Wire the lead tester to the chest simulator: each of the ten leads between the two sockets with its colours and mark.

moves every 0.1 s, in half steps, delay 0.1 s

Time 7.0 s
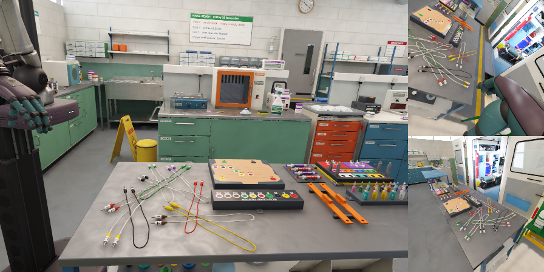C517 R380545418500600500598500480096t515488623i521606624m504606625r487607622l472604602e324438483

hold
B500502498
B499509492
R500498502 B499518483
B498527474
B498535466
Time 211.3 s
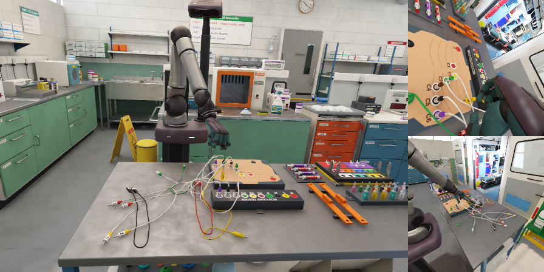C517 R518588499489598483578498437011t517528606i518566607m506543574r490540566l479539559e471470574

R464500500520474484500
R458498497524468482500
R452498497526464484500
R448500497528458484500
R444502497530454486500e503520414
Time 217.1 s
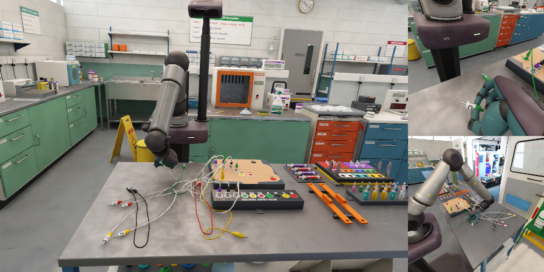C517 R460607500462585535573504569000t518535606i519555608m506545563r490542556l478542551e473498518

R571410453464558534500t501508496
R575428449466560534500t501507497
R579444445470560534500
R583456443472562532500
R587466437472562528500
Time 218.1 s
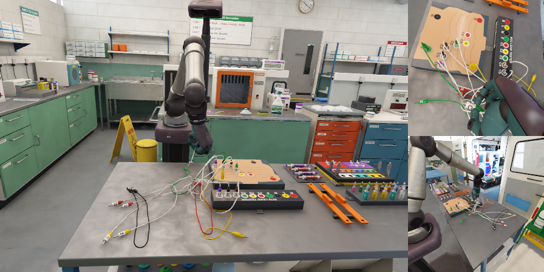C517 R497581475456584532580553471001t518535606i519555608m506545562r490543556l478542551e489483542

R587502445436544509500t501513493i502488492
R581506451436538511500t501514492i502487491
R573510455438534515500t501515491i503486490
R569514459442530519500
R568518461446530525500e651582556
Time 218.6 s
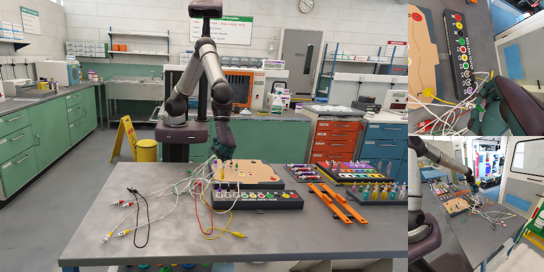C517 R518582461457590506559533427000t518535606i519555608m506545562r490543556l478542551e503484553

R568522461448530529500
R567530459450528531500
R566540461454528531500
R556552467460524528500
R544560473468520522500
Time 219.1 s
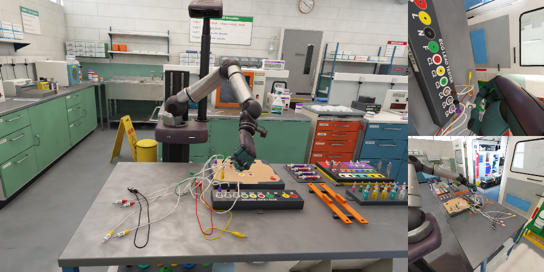C517 R533588451440578485536509407000t518535606i519555608m506545562r490543556l478542551e536509565

R526558484480514516500t501513493i502487492
R512552492490508508500t501509496i501491495
R502532498t501507497i501493496
hold
R498502502498500500500
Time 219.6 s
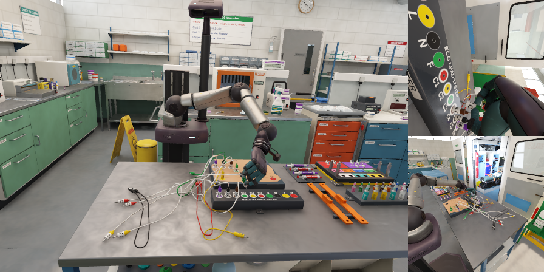C517 R539599447429568480525498403000t519535606i519555608m506545562r490543556l478542551e548534566

hold
hold
hold
hold
R500502502500500508500
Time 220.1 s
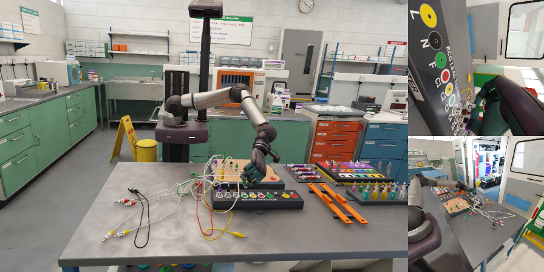C517 R539600447429568480525497403000t519535606i519555608m506545562r490543556l478542551e548534567

R502506500498500518500
R504510500498500528500
R504510500496502530500
R502510500496502528500
R500510500496500524500
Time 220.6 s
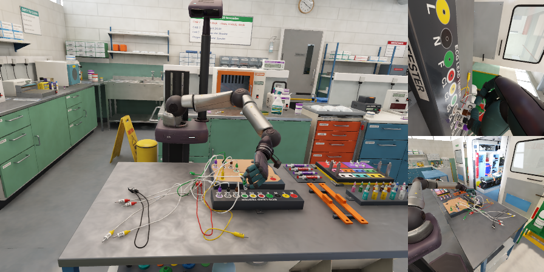C517 R540601447420557479525500403000t519535606i519555608m506545562r490543556l478542551e550542566

R500510502
R500510502
R498508502500500502500
R496508502
R496508502
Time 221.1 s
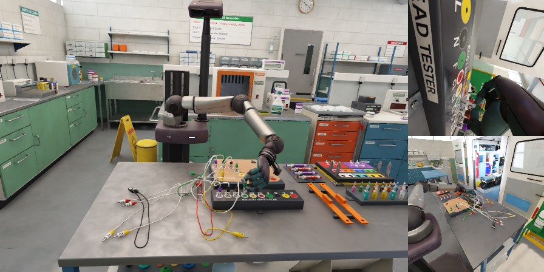C517 R540603447415548478525501403000t519535606i519555608m506545562r490543556l478542551e551548566

R498506502
hold
hold
hold
R502500504t501510495i501490494m500500501
R506502504t501512494i502489493
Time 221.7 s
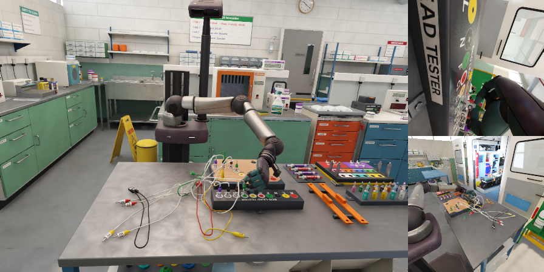C517 R540604447415547479525501403001t519535606i519555608m506545562r490543556l478542551e551549566

hold
R502504504
R500508504t502515492i503486492
R498510504t503517490i504484490
R498514504502500496500t503519488i504482487
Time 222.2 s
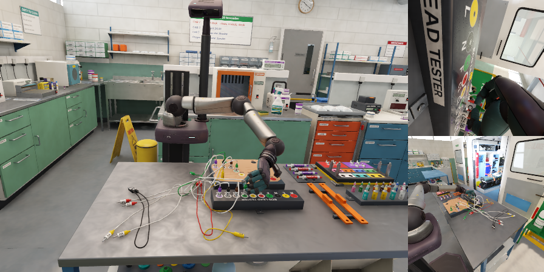C517 R540605447415547479525501403000t518535606i519556608m506545563r490543556l478542551e551550566

R496516506502500492500t504521486i505480485
R496516506502500490500t503523485i505478483
R498520506504500488500t504524484i506477482
R498522504
R498524504
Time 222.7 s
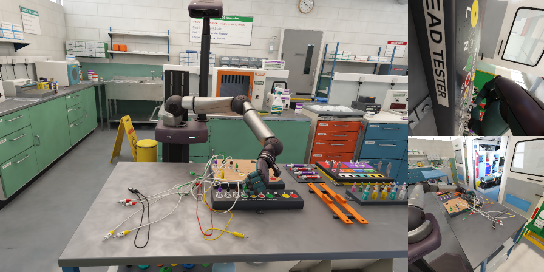C517 R540607447417552479525501403000t518536606i518556609m506545563r490543556l478542551e551548566

hold
hold
R500510502t503522486i505478483m500500499
R500502500t503518489i505481487
R500496500t502514492i503485490r500501499
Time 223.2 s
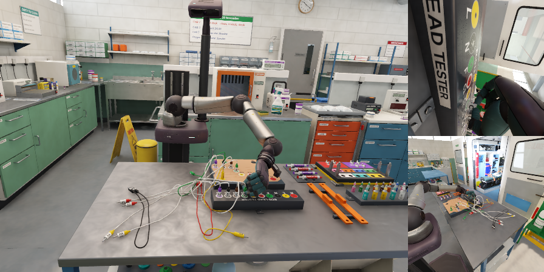C517 R540608447418554480525501403000t517536606i518556609m506545563r490543556l478542551e551548565

R500492500t501510495i502489493
Rt501508496i502491495
Rt501507496i502493495
Rt500506497i501494496
Rt500505497
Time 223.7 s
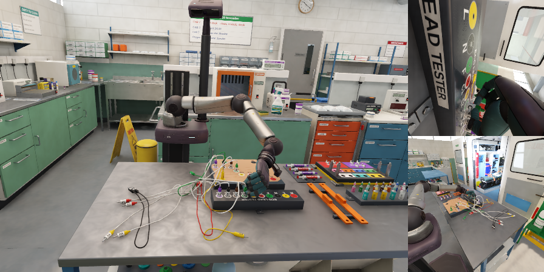C517 R541607447418554480525502403001t518535607i519556609m506545562r490544555l478542550e551547565

R498496502i500495497m500500501r500499501
Rt500503498i501496498
R500494502t500501499i500499499m500500501r500501500
R504488504t500499500i500501500m500500499r500501499
R516470506t500497501i500503500m500500499
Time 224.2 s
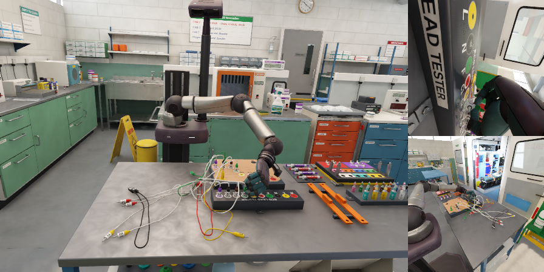C517 R541607447418554480525502403001t518534607i518556609m506545563r490543556l478542551e551547565

R524450512500500496500t500495501i500505500
R516424524504502482500t499493501i499510499m500499505r500498503l500498504e492436516
R496408536506506464500t499496500i499507499m500499506r500496505l500499503
R469418548509508448500t499499499m500500506r500498505l501498506
R449444557511508440500m500500506
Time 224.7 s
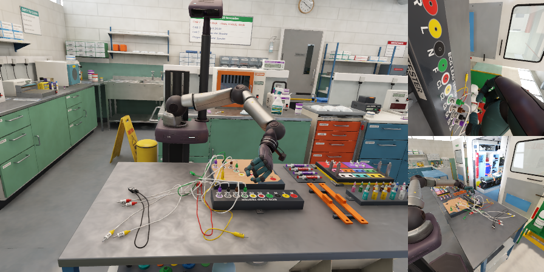C517 R544593452426565483523501403012t518527607i518565608m506544567r490541559l478541553e549536568

R437468563511510434500m500500505r500501504l500500503
R431480565511512428500m500499505r500501504l500500502
R429486567509514426500l500500502
R427490567509516426500r500500502
R425494571505522426500
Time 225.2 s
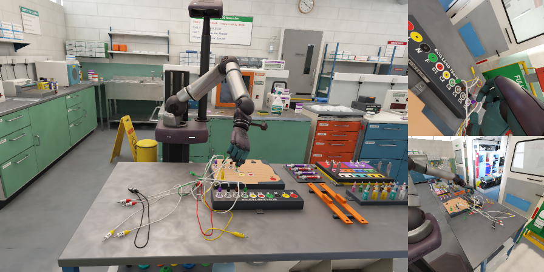C517 R531588465469595495515499401011t517528606i517566608m506544574r490542564l478540558e532502574

R421498573503526428500r500499501l501499501
R419502579499534432500
R417504583495542436500r500499501
R417510589491550446500
R419516591487558454500
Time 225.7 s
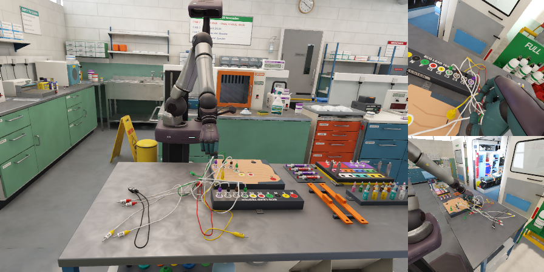C517 R515589482522598496489498401011t517528606i517566608m506544574r490540566l479539560e497477572

R423524589488564464500e458486533
R427532587488570472500e496498528
R431544583488572480500
R435556579488574486500
R443566569490566492500
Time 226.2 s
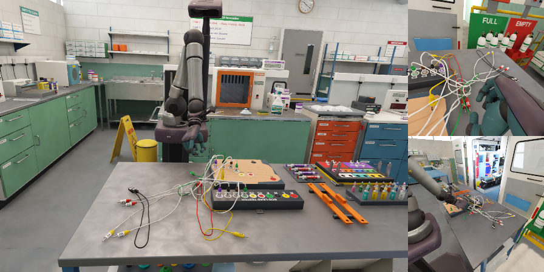C517 R498596501536588468436498423011t517528606i517566608m506544574r490540566l479539560e491474578

R455570555492556496500
R466568538494540498500
R478560526496526498500
R486548516
R492536508
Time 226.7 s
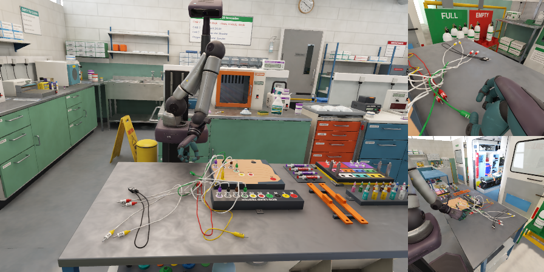C517 R490609509526585454416496445011t517528606i517566608m506544574r490540566l479539560e514485576

hold
R498508504e514512498
hold
R498500502
hold
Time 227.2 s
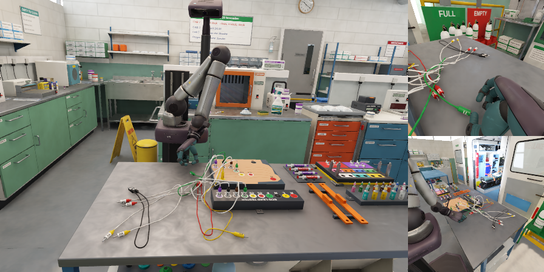C517 R490613509526585454416497446011t517528606i517566608m506544574r490540566l479539560e520490573

hold
R506510490500504500500
R512522476500508500500
R516536470500510500500
R512542472498512500500
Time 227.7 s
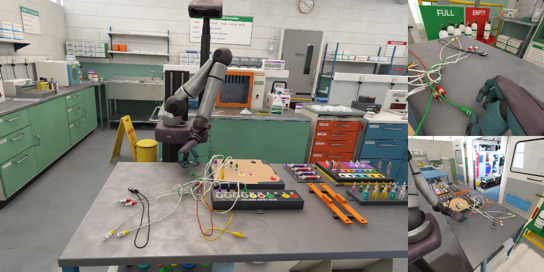C517 R491615507525585453414497448011t517528606i517566608m506544574r490540566l479539560e523492572

R508540482498510500500
R504532492500508498500
R500518498
hold
R498504502500500500500
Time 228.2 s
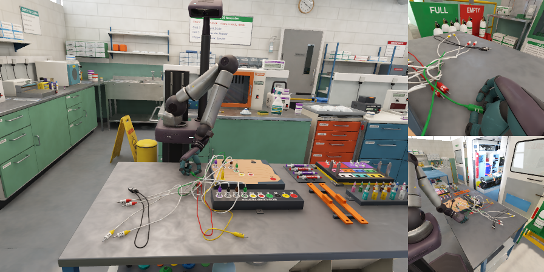C517 R493622503522585452411497454011t518529606i518566608m506544574r490540566l479539560e530501567

hold
hold
hold
Rt499504501i500495500
hold
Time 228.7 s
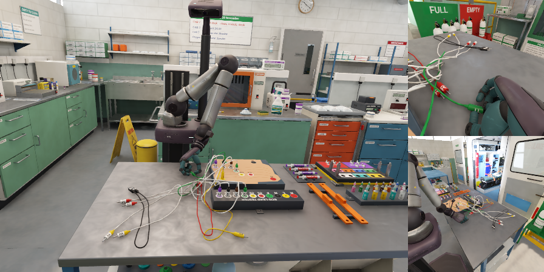C517 R493622503523585452411497454010t518529605i518565608m506544574r490540566l479539560e530501567

hold
Ri501495500
Rt499502500i501495500
Rt499498500
Ri500495500
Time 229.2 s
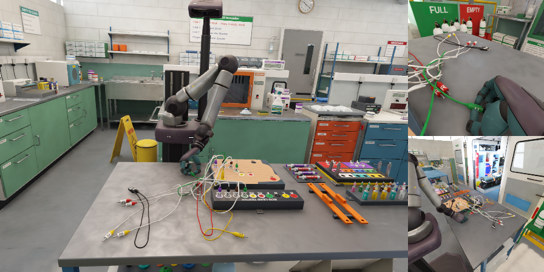C517 R493622503522585452411497454003t519533606i519558608m507544574r490540566l479539560e530501567

Rt499500500i500499499
Rt499505499i500497498m500500498r500500498l500501498
Rt499509497i501495496m500500497r500500497l500500497
Rt499509497i501493497m500500497l501500497
Rt499508497i501492497m500500497r500500497l501500497
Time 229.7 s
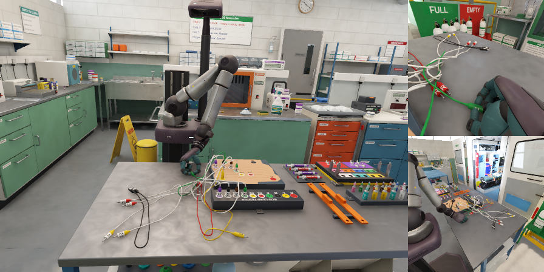C517 R493622503522585452411497454001t519534605i519556607m507544572r490540564l479539557e530501567

Rm500500497r500500497
Rt500508497m500500497l500500498
Ri502492496m500500497r500500497l500500498
hold
R488498500500496500500m500500497r500501497l500501498
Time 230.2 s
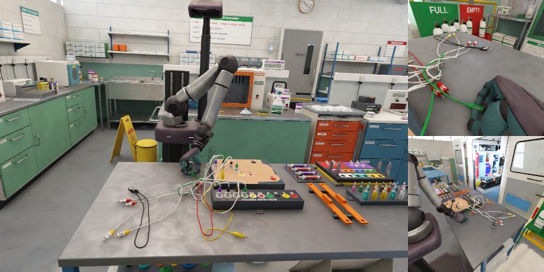C517 R493622503522585452411497454000t519535606i519556607m507544567r490540560l479539554e530501567

R470492496500490502500
R446486493500478502500m500500497r500501498l500501498
R432486489500468500500t500505497i500494497m500501498
R426488487500460498500t499503498i499497498m500501498r499501499l500501499
R428494485500454498500i500496498
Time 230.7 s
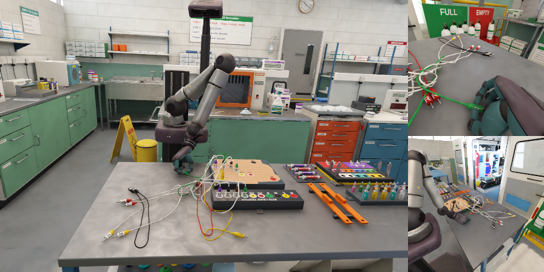C517 R484620501528585455419496442001t519534606i520556608m507544564r490541557l479540551e525499556

R430498487500454498500i500496498r499502499l500501500e406524357
R432504485500458498500t501504498i501495497e396528369
R436506489500464498500t501505498i501494497e405530393
R446510489500474500500t500506497i501493496e427532421
R460510495500484500500t500507496i501492496e453528449
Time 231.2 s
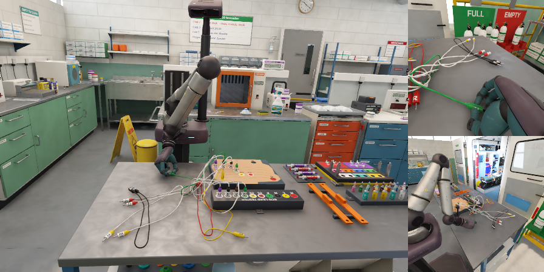C517 R469621497541585466441497420001t519534606i519556608m507545563r490543556l478542551e506504526

R478506496t500505498i501495498e478518472
R490502500t500503498i501497498e492508490
hold
hold
Rm500500501
hold
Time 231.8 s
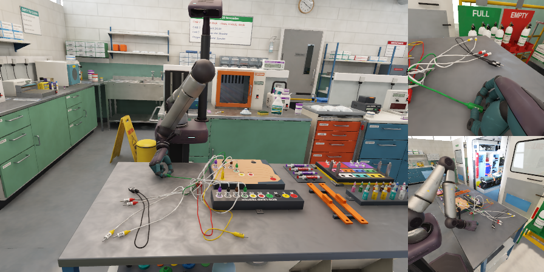C517 R466622496543585468445497417001t519535606i519556608m507545563r490543556l478542551e500507519

R498500500
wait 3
Rt500502499i500498499
Rt500501500i500499500
Rt500498500i500502500
Rt500495501i500504500
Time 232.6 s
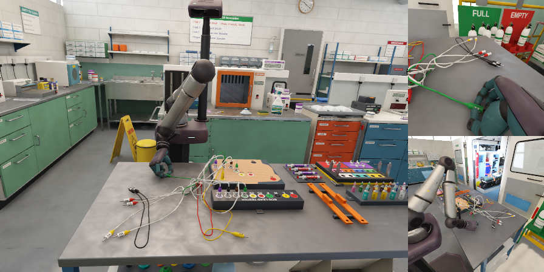C517 R466622496543585468444497417001t519534606i519557608m507545564r490543556l478542551e500507519

Rt499491500i499511499m500499502r500499502l500499501
Rt498487500i498515499m500499505
Rt498491500i498512500m500500506r500498506l501498505
Rm500500506r500499504l501499504
Rm500500505
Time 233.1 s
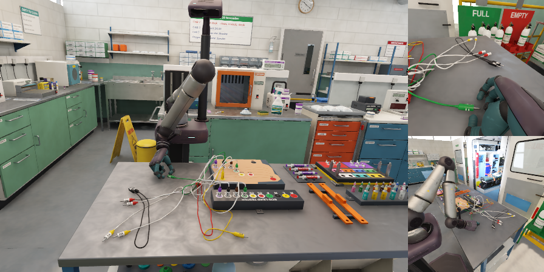C517 R466622496543585468444497417022t517521606i517572607m507544569r490541560l478540554e500507519

Rm500499504r500500502l500500502
hold
Rr500500502l500500502
Rr500500502e488494498
Rr500500502l500500502e460480497
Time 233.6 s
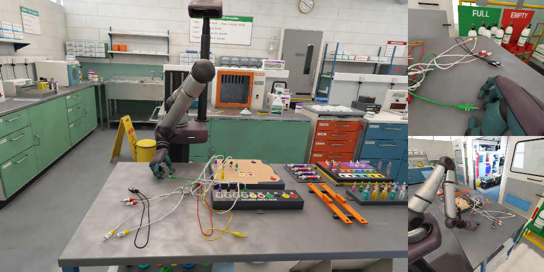C517 R466622496543585468445497417022t517521606i517573608m507543574r490541564l478540558e500507519

R498500502e434468497
Rr500499501l501500501e420464499
Re418466501
Re418470503
Rt499500500e420474505
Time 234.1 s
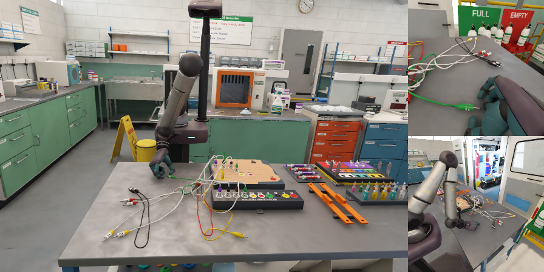C517 R466622496543585468444497417022t517521606i517573608m507543574r490540566l479540559e487501518

Re420478507
Rl500499500e432482509
R498498502
R502490502500502500500
R514472504500512500500
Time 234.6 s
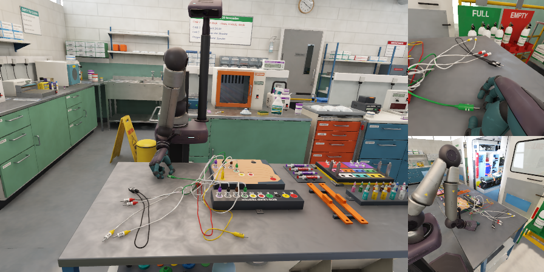C517 R466622496542585468444497417022t516521606i517573608m507543574r490540566l479539559e471497519

R528460506500524500500
R544460505500536500500
R554468501500544500500
R560478501500548500500
R560486499500552500500e595482573
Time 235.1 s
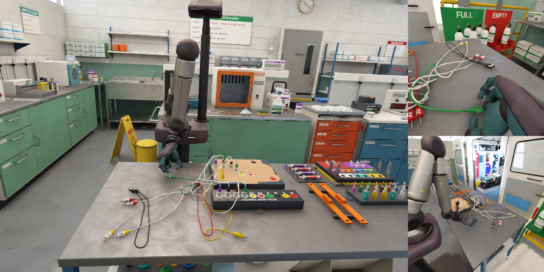C517 R474614496534585459427497432022t516521606i517573608m507543574r490540566l479539559e482487533

R558492499500552500500e585492563
R560494497498554500500e567500547
R562496497500554500500e546506525
R564500495500552498500e536512506
R564506495502550498500e532520492
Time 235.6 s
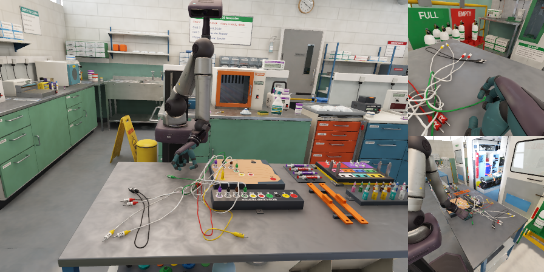C517 R488612495515584449406496466022t516521606i517573608m507543574r490540566l479539559e498485546

R560510497502542500500
R552512499502530500500
R534508500500518500500
hold
hold
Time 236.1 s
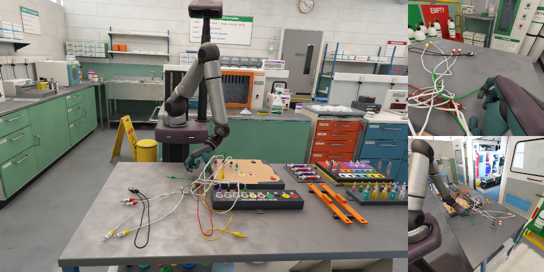C517 R499614494502585447400496491022t516521606i517573608m507543574r490540566l479539559e505490544

R498500502
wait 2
R498504498500494500500
R498512492500484500500
R496518490500474500500
R496518490500466498500
